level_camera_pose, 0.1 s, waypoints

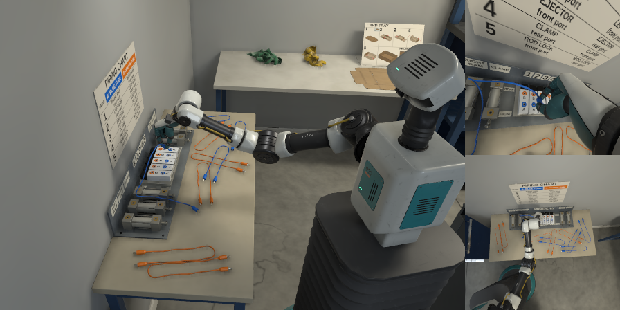R -244 812 1099, -4 99 -11, -88 2 47, 0, tips 15 39 124, 15 61 125, 7 45 63, -10 43 56, -22 41 51. Base. Camera 1864, 1 61 79, 100 -2 0
R439703525496599489412502547000t500500500i500500500m500500500r500500500l500500500 B500500500

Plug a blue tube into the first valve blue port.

R434718527474582449411501546000t502523490i505474489r500499500l501499501
